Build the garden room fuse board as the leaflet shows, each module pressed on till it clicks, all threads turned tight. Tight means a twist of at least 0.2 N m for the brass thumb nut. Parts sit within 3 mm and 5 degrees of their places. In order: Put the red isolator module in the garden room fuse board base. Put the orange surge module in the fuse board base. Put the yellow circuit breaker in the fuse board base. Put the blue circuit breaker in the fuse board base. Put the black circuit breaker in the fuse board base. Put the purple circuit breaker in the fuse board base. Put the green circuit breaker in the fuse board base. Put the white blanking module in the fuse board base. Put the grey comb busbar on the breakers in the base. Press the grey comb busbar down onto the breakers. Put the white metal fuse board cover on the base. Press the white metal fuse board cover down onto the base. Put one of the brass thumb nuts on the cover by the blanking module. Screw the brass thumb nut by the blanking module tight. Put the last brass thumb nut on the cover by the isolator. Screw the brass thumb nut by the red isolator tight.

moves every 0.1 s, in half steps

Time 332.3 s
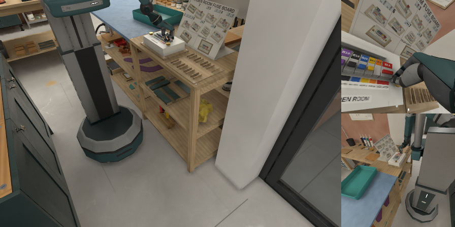C543 R491637561500600500599500511000t515537625i517551625m507544569e439500552

Rt500481500i498525501m499500506
Rt500483500i499521500
Rt500492500i499511499
Rt500497499
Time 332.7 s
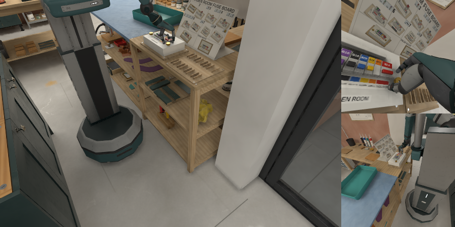C543 R491637561500600500599500511026t515518625i515575626m506544574e439500552

hold
hold
hold
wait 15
R498500502498496500500
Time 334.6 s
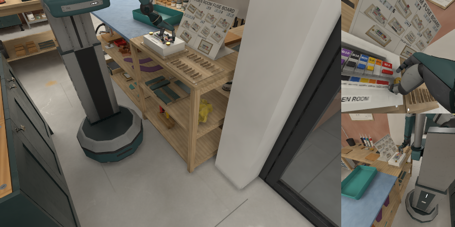C543 R491637561500600499599500511026t515518624i515575626m506544574e439500552

R499500504496494501500
hold
hold
hold
R500500490502502500500
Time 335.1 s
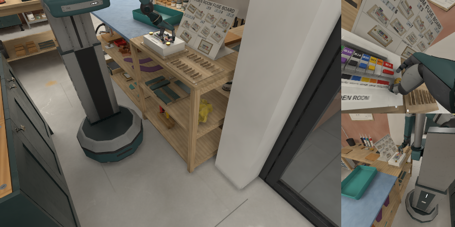C543 R491637561500600498599501514026t515518624i515575626m506544574e439500552

R499500482502506500500t500504501i500495500
R498500478504508499500
R498500478504508499500t500505500
R499500486502506500500i500495499
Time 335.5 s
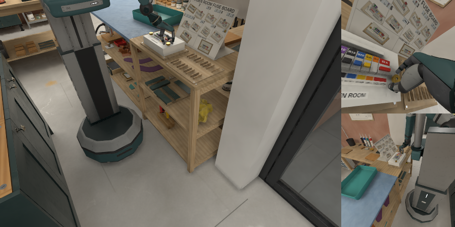C543 R491637558500600500600500509021t515522625i515571626m506544574e439500550

Ri500499500
hold
hold
Rt500504500i500494500
hold
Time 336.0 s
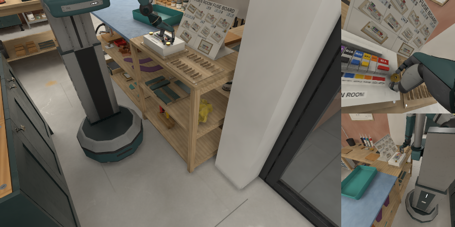C543 R491638557500600500600500508018t515524624i515570626m506544574e439500549

Ri500493499
Rt500504500i500493499
Ri500499499
Rt500499500i500499500
Rt500505499i501493498m500500499
Rt501510497i502486496m501500497
Rt501515496i502483495
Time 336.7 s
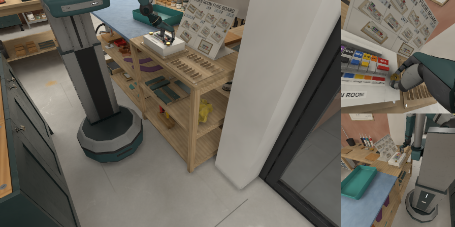C543 R491638557500600500600500508011t516529624i515564625m506544573e439500549

Rm500500497
Rm500500497
Rm500500497
Rt500514496m500500497
Rm500500497
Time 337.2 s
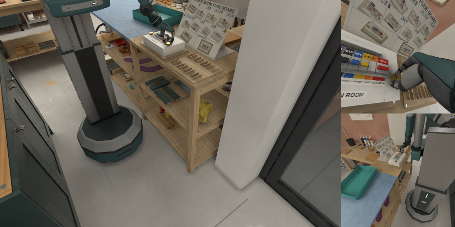C543 R491638557500600500600500508010t516529624i515563625m507544568e439500549

hold
Ri503484495m500500497
hold
Rm500500497
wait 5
Rt501508498i501492498m500500501
Rt500496500i500504500m500500502
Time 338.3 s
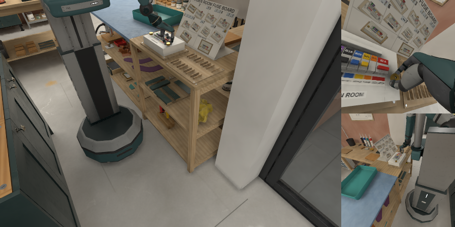C543 R491638557500600500600500508010t516529624i516564626m507544564e439500549

Rt498495500i501505500m500500503
Rt493497500i507503500m500500503
Rt488501500i512498500m500500503
Rt486506500i514494500
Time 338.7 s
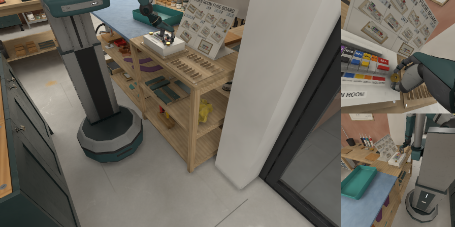C543 R491638557500600500600500508014t508526624i525567626m507544567e439500549

Rt490508500i510492500m500500502
Rt499510500i502490499
Rt508514498i494486496
Rt512516497i491484494m500500501
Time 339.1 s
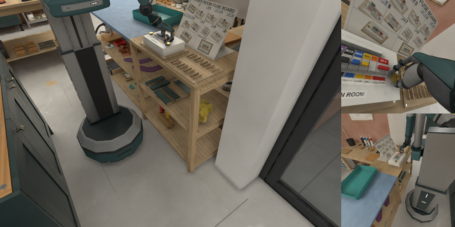C543 R491638557500600500600500508001t503535624i529557625m507544569e439500549

Rt514511499i493489496
Rt513510498
Rt514511497i494489495
Rt514512496i493488495m500500501
Rt515513495i493488494
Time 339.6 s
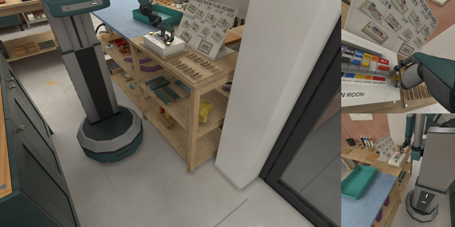C543 R491638557500600500600500508003t504533624i526559625m507544570e439500549

Rt515514495i493487494
Rt516515495
Ri496486495
Rt516517495
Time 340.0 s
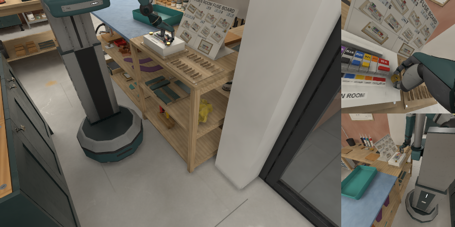C543 R491638558500600500600500508007t505531623i519561625m507544570e439500550

Rt512498500i496504500
Rt512495501i497506500
Rt511495500i498506500
Rt499497500i503503500
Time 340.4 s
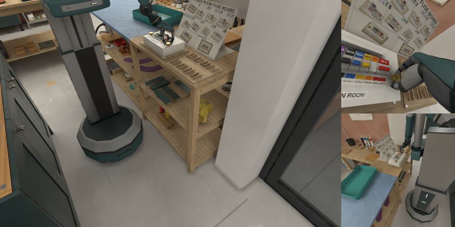C543 R491637557500600500600500508014t517527624i515567625m507544570e439500550

Rt490500500i510500500
Rt484505500i514496500
Rt486507500i514493500
Rt494509500i506491499
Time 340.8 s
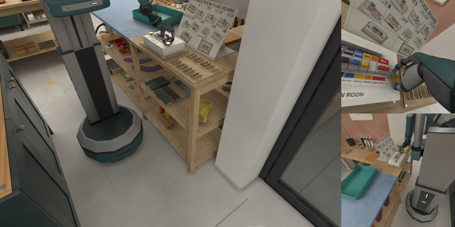C543 R491637557500600500600500508011t503529624i529564626m507544570e439500549

Rt505513499i498487497
Rt512516498i492484495
Rt514511498
Ri493489496
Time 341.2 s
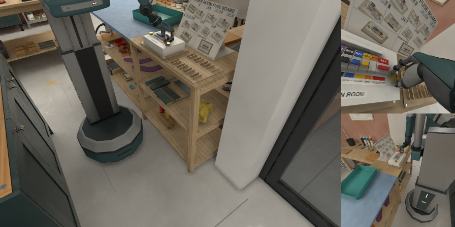C543 R491637557500600500600500508001t504534624i529557625m507544570e439500549

Rt513511498
Rt514512497i493489495
Rt515513496i493488495
Rt516514495i493488494
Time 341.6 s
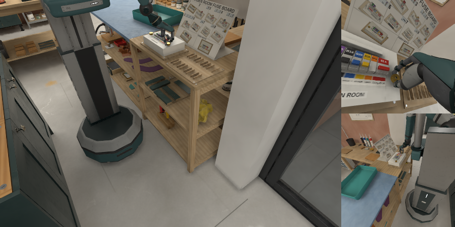C543 R491637557500600500600500508004t504533624i525559625m507544570e439500549

Ri494487494
Rt516516494i495486494
Ri497486495
Rt512515495
Rt512509498i499493498
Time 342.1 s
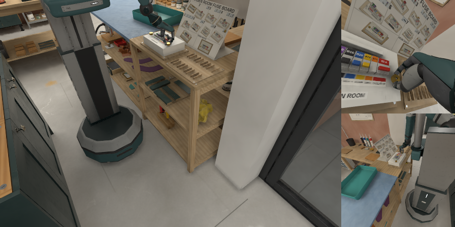C543 R491638558500600500600500508007t506531623i517561625m507544570e439500550

Rt512498501i498503500
Rt512494501i497507500
hold
hold
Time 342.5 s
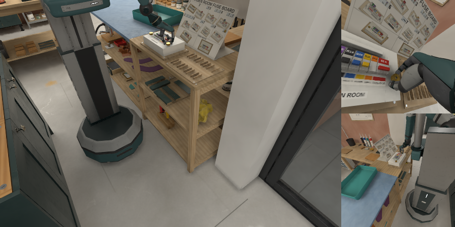C543 R491638557500600500600500508016t517525624i515568625m507544570e439500550

Rt499499500i500501500
hold
Rt499500500
Rm500500502
Rt499500500m500499504
Rt499498500i500503500
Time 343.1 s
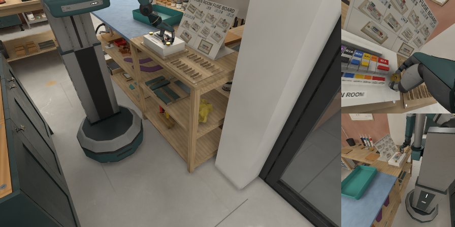C543 R491638557500600500600500508016t516525624i515568625m507544572e439500549

Rm499500502
Ri500502500
R500502500
hold
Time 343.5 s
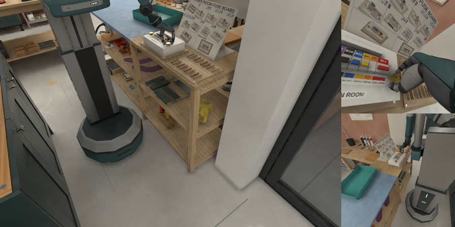C543 R491638557500600500600500508019t515523624i515571625m506544574e439500549

hold
hold
R498502498
hold
R500502500
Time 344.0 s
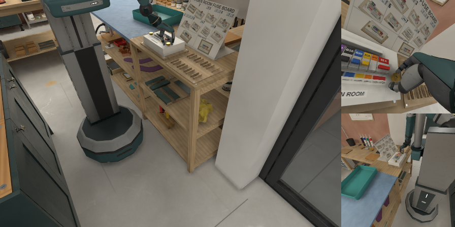C543 R491638557500600500600500508019t515523624i515571625m506544574e439500549

hold
R500502500
hold
hold
R500500500
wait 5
Rt500505500i500495500
hold
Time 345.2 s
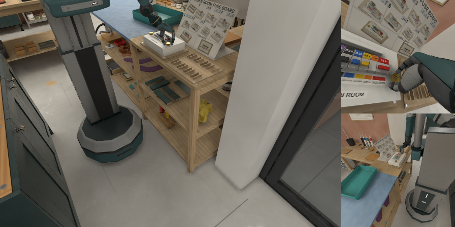C543 R491638557500600500600500508017t516525624i515569626m506544574e439501549

Ri500495500
Rt500503500i500494500
Rt499503500i500495500
Rt499499500i500494500
R498502498t500503499i501495498
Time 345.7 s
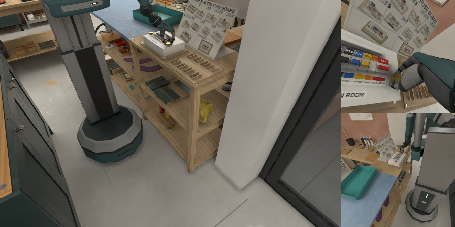C543 R491638557500600500600500508012t515528624i515564626m506544574e439500549

Rt501509498i502490497m500500498
Rt501515496i502485494m500500497
R498502500t501515496i502484495
Ri502484495m500500497
Rm500500497
R500504500m500500497
Rm500500497
R498502500
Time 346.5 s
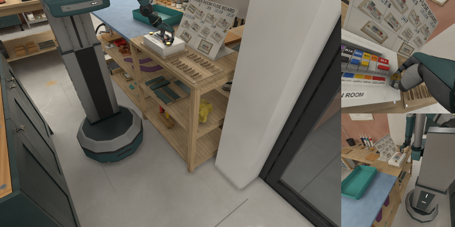C543 R491638557500600500600500508010t516529624i515563625m506544568e439501549

Rm500500497
hold
Rm500500497
hold
R500504500m500501498
hold
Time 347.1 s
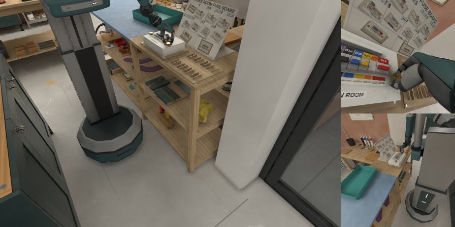C543 R491638557500600500600500508010t516529624i515563625m506544564e439501549

hold
R498502500
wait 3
R500500500t500507498i501492498
R500498500t500499500i500499500
Rt500498500i500502500
Rt500496500i500504500
Rt500490500i500511500m500500502
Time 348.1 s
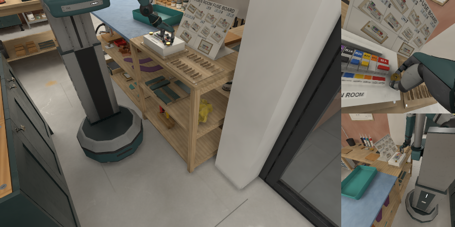C543 R491638557500600500600500508013t516527624i515565626m506545563e439500549

Rt499488500i500513499m500499505
Rt499492500i500509500m500500506
Rm500500506
Rm500500506
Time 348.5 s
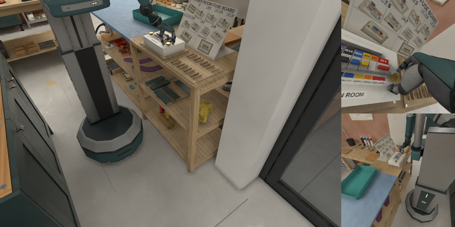C543 R491638557500600500600500508030t515517624i515578625m506544569e439500549

Ri500499500m500499505
hold
hold
R500488500
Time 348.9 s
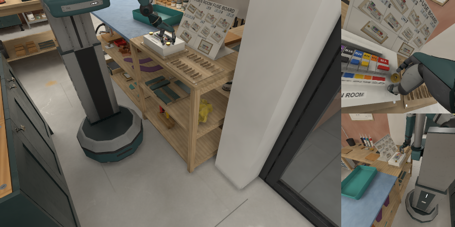C543 R491638557500600500600500508029t515516624i515577625m506543574e439500549

R500468500
R495440497
R488416492501502504500
R481400487500504510500
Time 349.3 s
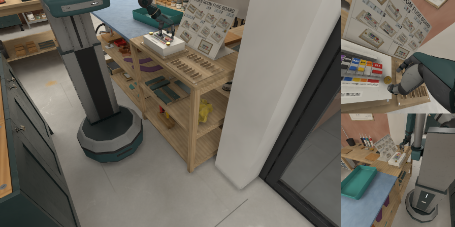C543 R490624556499600500600501507029t515516624i515577625m506543574e434491549

R474398480499504514500
R476420482499502514500
R486458490499502508500
hold
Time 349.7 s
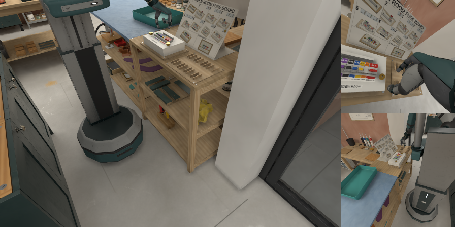C543 R485611553492600500600508505029t515516624i515577625m506543574e423477547

hold
hold
hold
hold
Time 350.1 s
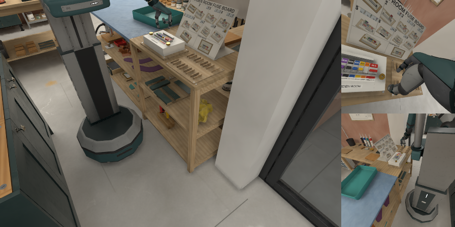C543 R486611553491600500600509505029t515516624i515577625m506543574e423477546

hold
hold
hold
hold
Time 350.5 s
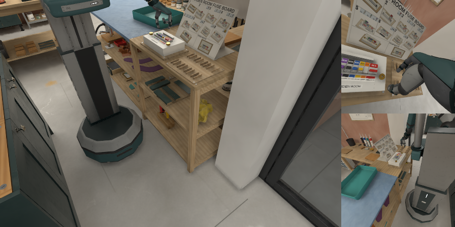C543 R486611553491600500600509505029t515516624i515577625m506543574e423477546

hold
hold
hold
hold
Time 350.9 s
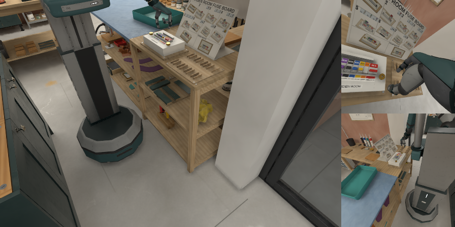C543 R486611553491600500600509505029t515516624i515577625m506543574e423477546

done
